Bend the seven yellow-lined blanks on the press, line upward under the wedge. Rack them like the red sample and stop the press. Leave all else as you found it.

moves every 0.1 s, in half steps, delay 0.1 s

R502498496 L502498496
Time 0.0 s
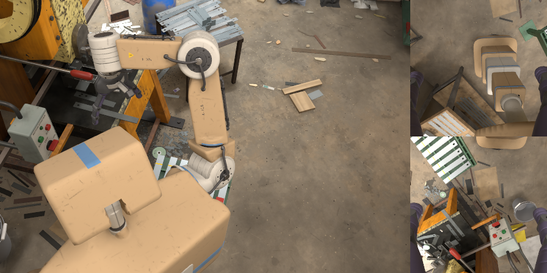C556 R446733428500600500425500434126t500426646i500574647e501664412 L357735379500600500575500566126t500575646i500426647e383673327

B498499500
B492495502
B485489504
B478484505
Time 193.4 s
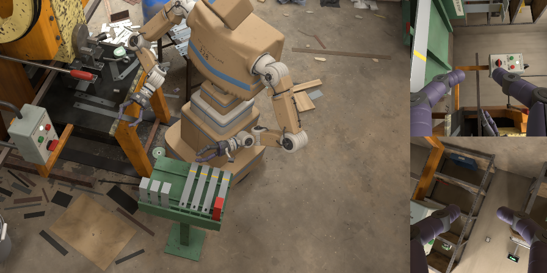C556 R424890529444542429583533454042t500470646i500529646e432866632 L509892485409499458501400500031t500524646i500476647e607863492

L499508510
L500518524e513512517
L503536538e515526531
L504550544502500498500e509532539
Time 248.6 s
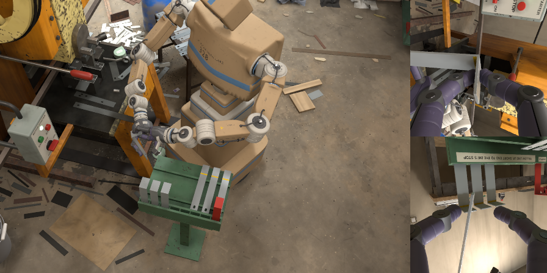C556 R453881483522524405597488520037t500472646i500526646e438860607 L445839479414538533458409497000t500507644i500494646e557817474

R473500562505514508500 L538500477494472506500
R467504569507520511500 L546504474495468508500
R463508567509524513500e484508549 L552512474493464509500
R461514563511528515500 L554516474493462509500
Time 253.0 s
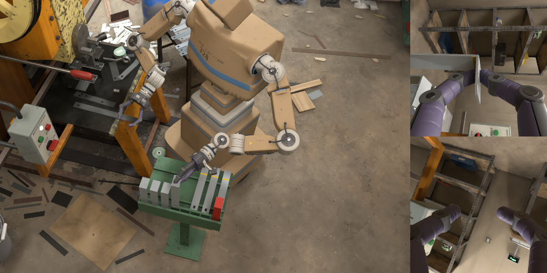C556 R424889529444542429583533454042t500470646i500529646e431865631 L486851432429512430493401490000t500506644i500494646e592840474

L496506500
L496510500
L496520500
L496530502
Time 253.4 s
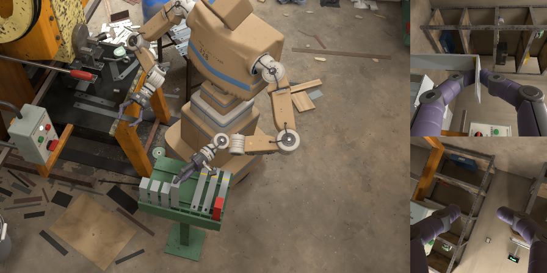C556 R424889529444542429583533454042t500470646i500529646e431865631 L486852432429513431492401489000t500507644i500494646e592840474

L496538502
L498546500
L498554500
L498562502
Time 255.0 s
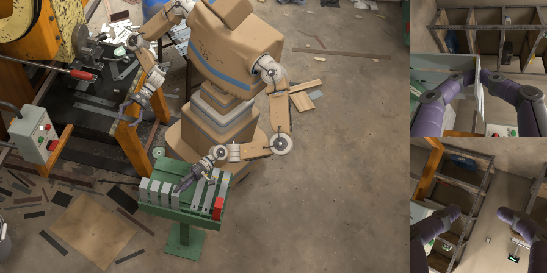C556 R424889529444542429583533454042t500470646i500529646e431865631 L486873432429513431492401489000t500506644i500494646e589850478

hold
hold
L498502500
hold
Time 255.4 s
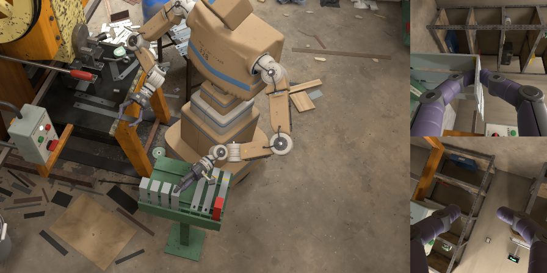C556 R424889529444542429583533454042t500470646i500529646e431865631 L486873433429513431492401489000t500506644i500494646e589850478

Lt500478487i500534476
L498502500t500490495i500516492
L498504500t500501500i500499500
Lt500503500i500498500
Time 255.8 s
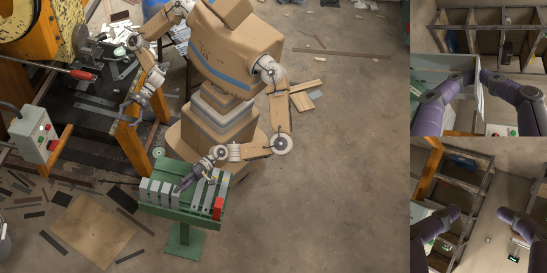C556 R424889529444542429583533454042t500470646i500529646e431865631 L486873433429513431493401489000t500507645i500494646e589850478

Lt500505500i500496500
L500502506500500498500t500515501i500485500e516490497
R492504497 L507500511t500514501i500483500e522490498
L520498520i500488500e532492501
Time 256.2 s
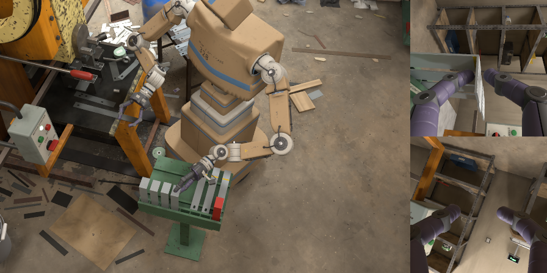C556 R424890529444542429583533454042t500470646i500529646e431865631 L487873433429513431492401489010t500514645i500488646e589850478

L531500534500502500500i500495500e543494505
L540504549498504502500e553496508
L549512564496508502500t500501500
L556524576496514504500
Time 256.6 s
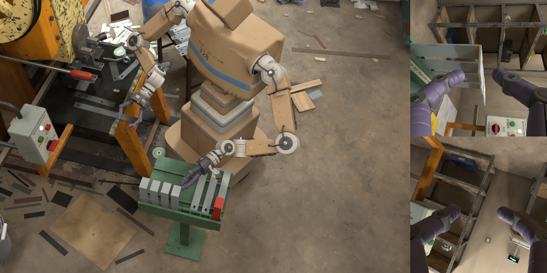C556 R424890529444542429583533454042t500470646i500529646e431865631 L495873441427513433492401489031t500524646i500476646e595849478

L557534582494518506500
L555544584494520506500
L551550586493522507500
L551552586493524507500
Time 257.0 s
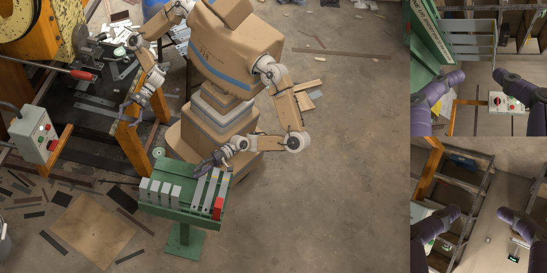C556 R424890529444542429583533454042t500470646i500529646e431865631 L505879457420509441494400493032t500525646i500476646e606852483

L551552586493524509500
L546546575494522506500
L537540563496518506500e521504516
L524530544496514504500
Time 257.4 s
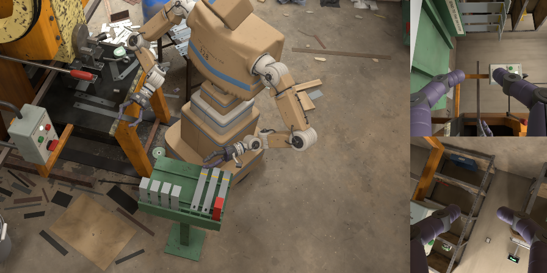C556 R424890529444542429583533454042t500470646i500529646e431865632 L517890476410502456499400498032t500525646i500476646e614854489

L512518529
L505510514498504500500
L500504504
hold
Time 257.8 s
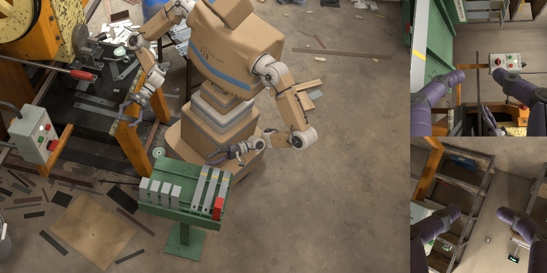C556 R424890529444542429583533454042t500470646i500529646e431865632 L521893481408500461500400500032t500525646i500476646e615856490

hold
hold
hold
hold
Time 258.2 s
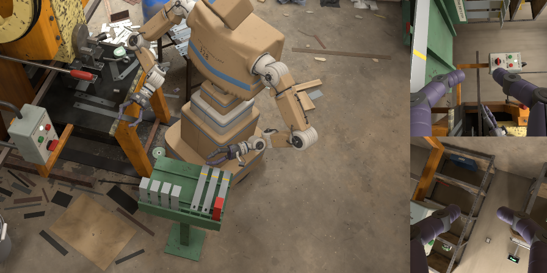C556 R424890529444542429583533454042t500470646i500529646e431865632 L521893481408500461500400500032t500525646i500476646e615856490

hold
hold
hold
hold
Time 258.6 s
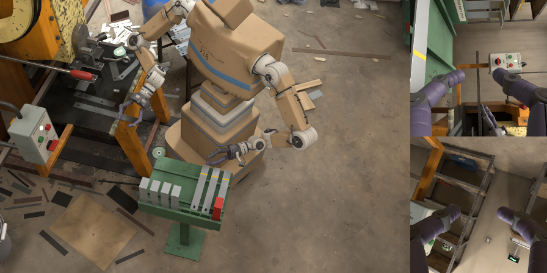C556 R424890529444542429583533454042t500470646i500529646e431865632 L521893481408500461500400500032t500525646i500476646e615856490

hold
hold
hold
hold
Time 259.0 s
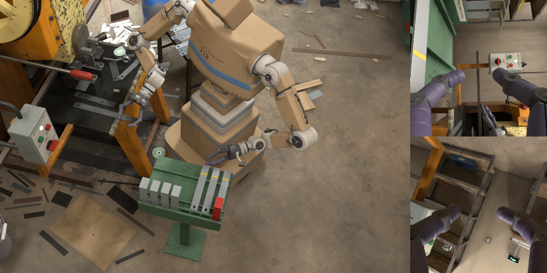C556 R424890529444542429583533454042t500470646i500529646e431865632 L521893481408500461500400500032t500525646i500476646e615856490

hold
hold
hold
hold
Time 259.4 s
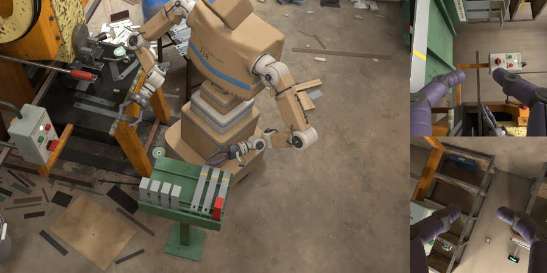C556 R424890529444542429583533454042t500470646i500529646e431865632 L521893481408500461500400500032t500525646i500476646e615856490

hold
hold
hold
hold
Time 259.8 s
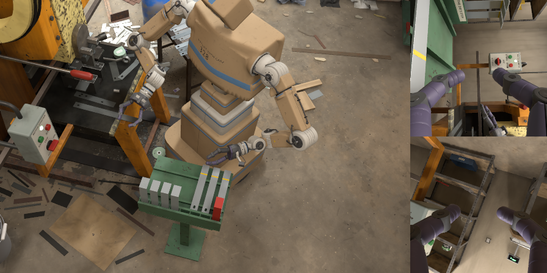C556 R424890529444542429583533454042t500470646i500529646e431865632 L521893481408500461500400500032t500525646i500476646e615856490

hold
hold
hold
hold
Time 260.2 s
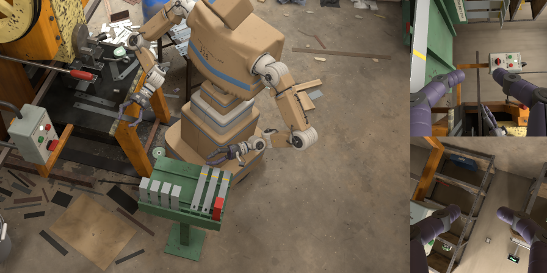C556 R424890529444542429583533454042t500470646i500529646e431865632 L521893481408500461500400500032t500525646i500476646e615856490

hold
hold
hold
L499508512
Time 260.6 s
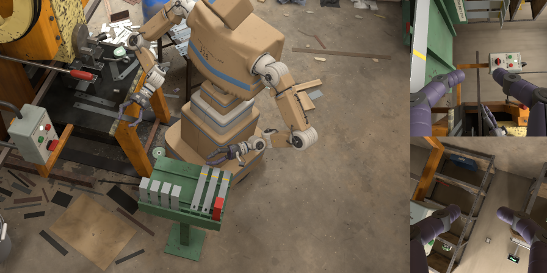C556 R424890529444542429583533454042t500470646i500529646e431865632 L521893481408500461500400500032t500525646i500476646e615856490

L502518524500498500500e514518521
L505534538502496500500e517534539
L507548544e514544549
L505560538500496500500e510546553
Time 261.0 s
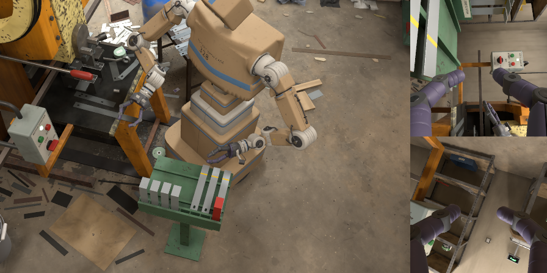C556 R424890529444542429583533454042t500470646i500529646e431865632 L522898487408500460501400499032t500525646i500476646e616860494

L502568526500496500500e507546558
L499562510500488500500e499548560
L494552498500478498500e491548563
L486536479500468498500e483544560
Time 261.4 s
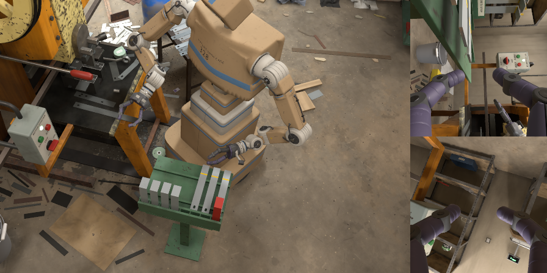C556 R424890529444542429583533454042t500470646i500529646e431865631 L523909491410499456501400500032t500525646i500476646e616871506

L481518459500464498500e478536550
L475508444502462498500e469532539
L473504438502464500500
L476502446500470500500
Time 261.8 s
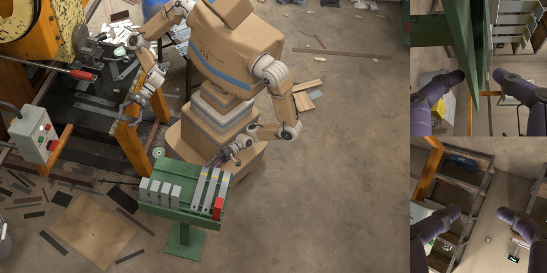C556 R424890529444542429583533454042t500470646i500529646e431865631 L519914481425500433501400500032t500525646i500476646e610880517

L481504459500476498500e474518524
L488512475e488512521
L493518489
L498520498
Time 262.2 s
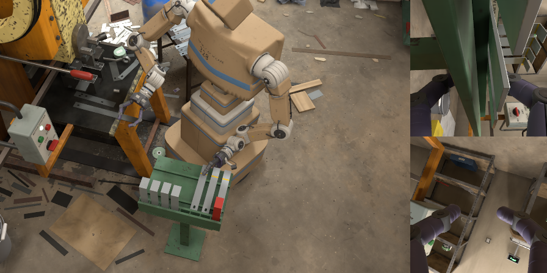C556 R424890529444542429583533454042t500470646i500529646e431865631 L516916473435500424500400500032t500525646i500476646e602885523

L498516500t500499500
L498512502
L498510506t500493499
L501508514t500491499
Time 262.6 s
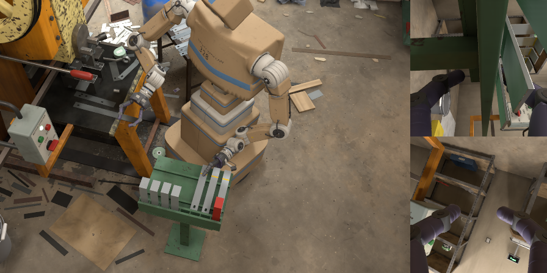C556 R424890529444542429583533454042t500470646i500529646e431865631 L516918473435499424501400500038t500531647i500476646e601886524

L504508524502502500500t500490498
L507510536502504500500t500490498
L509512541500504500500t500490497
L509512541500504498500t500489497
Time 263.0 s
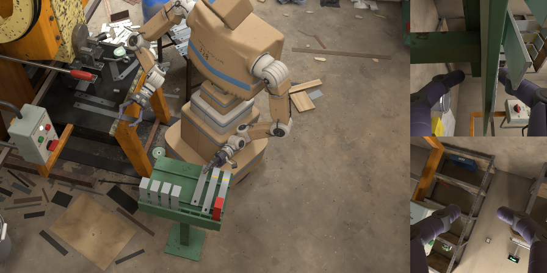C556 R424890529444542429583533454042t500470646i500529646e431865631 L518919478434500425501400500036t500528647i500476646e602886526

L507510540500504498500e524498526
L505510534t500489497
L506506528500506500500
L506490526500514500500t500489497
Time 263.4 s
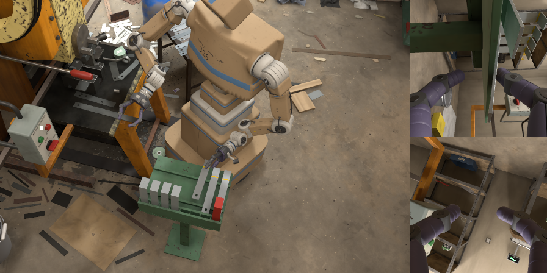C556 R424890529444542429583533454042t500470646i500529646e431866631 L519920486433499426501400500034t500526646i500476646e604886531

L508476527502522500500
L506480520500518500500
L501492508500508500500t500502501
Lt500507502
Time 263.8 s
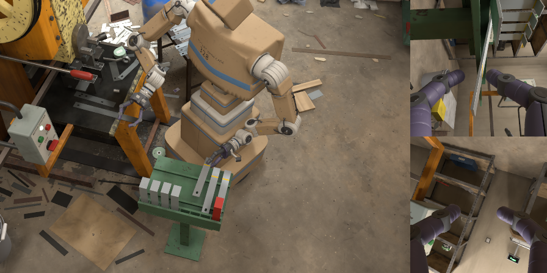C556 R424890529444542429583533454042t500470646i500529646e431866631 L521917490425500434500400500024t500516644i500476646e611883527

Lt500508502
L498500500
hold
hold
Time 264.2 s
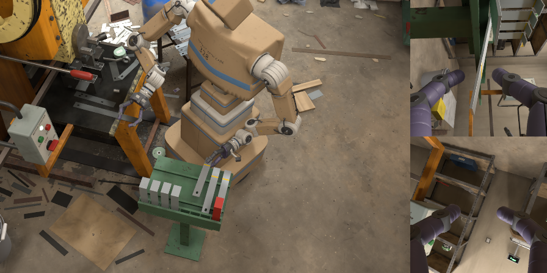C556 R424890529444542429583533454042t500470646i500529646e431866631 L521917490425500434501400499031t500524646i500476646e611883527

hold
hold
hold
L498502498500508500500t500497500i500503500
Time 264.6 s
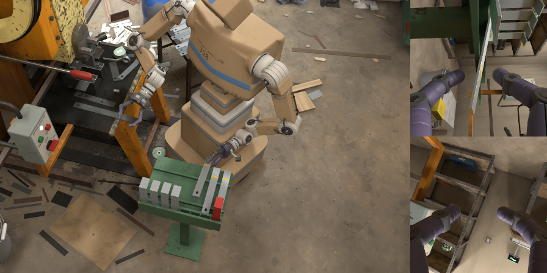C556 R424890529444542429583533454042t500470646i500529646e431865631 L521917490425500434501400499032t500524646i500476646e612883527

L500500498500518500500t500496500i500504500
L502500496500526500500t500496500i500504500
L500498496500530500500t500496500i500504500
L500498496500530498500t500496500i500504500
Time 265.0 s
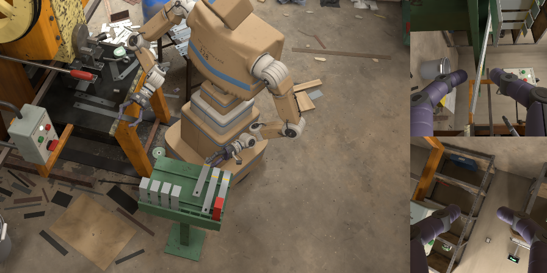C556 R424890529444542429583533454042t500470646i500529646e431866631 L521916490416500445501400499024t500520646i500480646e615880521

L500498496500528498500t500496500i500504500
L500500498500524500500t500496500i500504500
L500500498500516500500t500496500i500504500
L498500498500508500500t500496500i500504500
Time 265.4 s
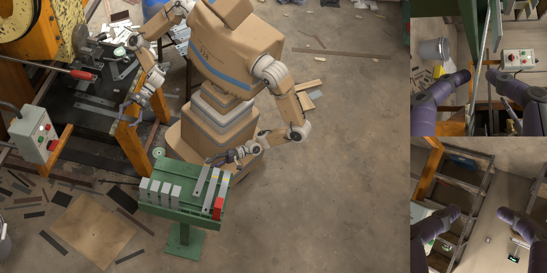C556 R424890529444542429583533454042t500470646i500529646e431865631 L521916490408500462500400499015t500515646i500484646e618873512

Lt500496500i500504500
L498502500t500496500i500504500
Lt500496500i500504500
Lt500496500i500504500
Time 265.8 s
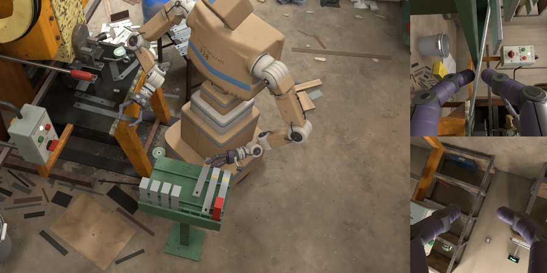C556 R424890529444542429583533454042t500470646i500529646e431865631 L521916489407500464500400499005t500510646i500489646e618872511

L498500500t500496500i500505500
L496494500t500496500i500502500
L496486500t500491495i500516492
L496470500t500481488i500531480
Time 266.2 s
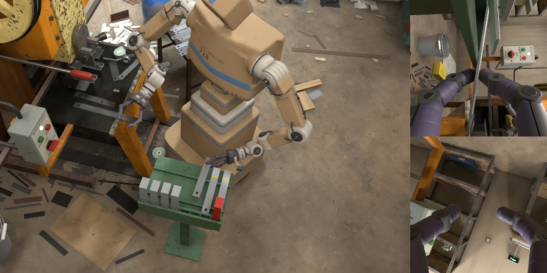C556 R424890529444542429583533454042t500470646i500529646e431865631 L521916489407500464500400499000t500507646i500490647e619872511

L494456500500502500500t500474482i500540470
L490438499500504500500i500538472
L486426497502506500500
L479416494506510502500
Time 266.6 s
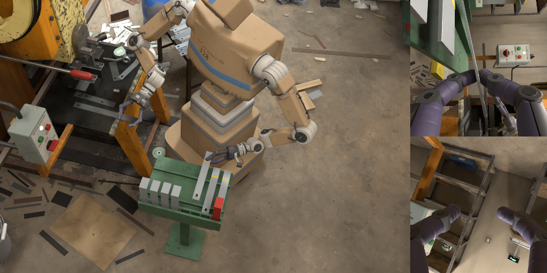C556 R424890529444542429582533454042t500470646i500529646e431866631 L520905489406501465500400499000t500506645i500493645e622867506

L469414490508516503500
L459420485512522503500
L448428482518526501500
L438434481522524498500
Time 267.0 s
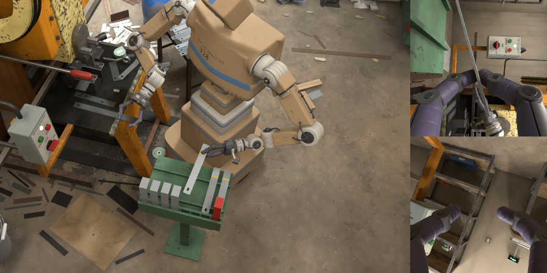C556 R424890529444542429582533454042t500470646i500529646e431865631 L513887487403502478500400491000t500506645i500493645e624855496

L430440479526520498500
L422444480530514496500
L418450480533506491500
L416456483535498489500
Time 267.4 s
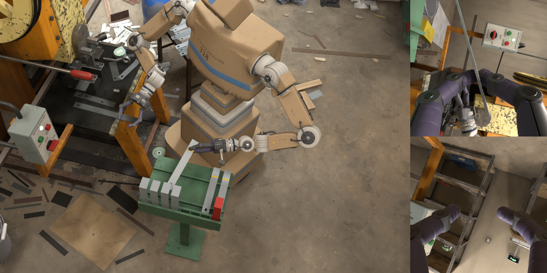C556 R424890529444542429582533454042t500470646i500529646e431865631 L499875484401508491495404471000t500506645i500493645e619849488

L414458483537494487500
L415462485537490485500
L415464485535488485500e431490469
L413464487535488485500
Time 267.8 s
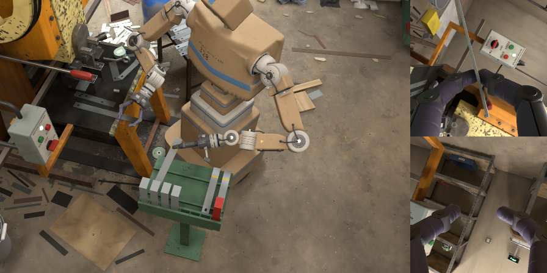C556 R424890529444542429582533454042t500470646i500529646e431865631 L484867481402518490489414450000t500506645i500493645e606850482

R492504499500500500500 L415464487535488485500
L419466486537488485500
R494502498 L419466488537488485500
L423470494535488487500
